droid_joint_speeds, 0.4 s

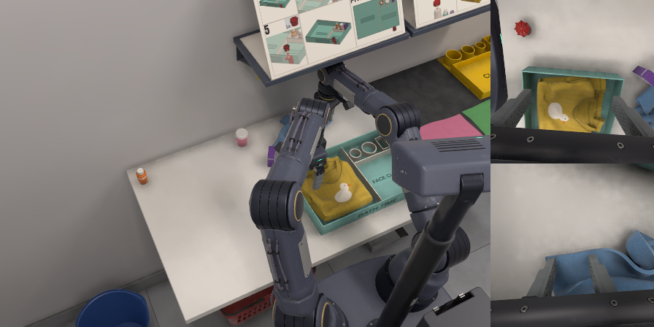R joints -5 59 -12 43 -10 78 -18, 656 -229 17, 0 0 -100, -34 94 0, 43. L joints -40 26 0 86 -16 81 -46, 401 2 181, 0 0 -100, 100 -1 0, 110. Torso joints 406. Base. Camera -292 483 1274, 57 -25 -79, -43 -90 -2

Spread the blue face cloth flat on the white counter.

[0.00, 0.01, 0.00, -0.02, 0.00, 0.01, 0.00, 0.63, 0.00, 0.00, 0.00, 0.00, 0.00, 0.00, 0.00, 0.00, 0.000, 0.000, 0.000, 0.000]
